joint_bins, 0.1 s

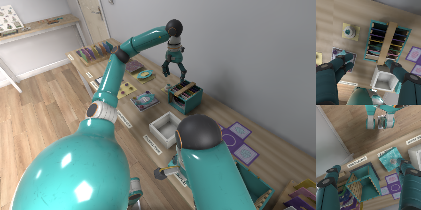R joints 157 74 -71 119 134 -104 -3, 345 -138 200, 0 0 -100, 0 100 0, 126, tips 0 -75 146, 12 74 147, -12 74 147. L joints 155 95 -91 92 -68 113 -24, 483 382 186, 0 -1 -100, 57 -83 0, 76, tips 0 51 146, 12 -43 147, -12 -43 147. Torso joints 260. Base. Camera 258 -267 655, 13 70 -70, 96 -25 -7

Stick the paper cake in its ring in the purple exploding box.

128 128 128 128 128 128 128 255 128 128 128 128 128 128 128 128 128 126 131 128 122 125 129 133 135 128 127 128 128 128 128 128 128 128 128 128 128 128
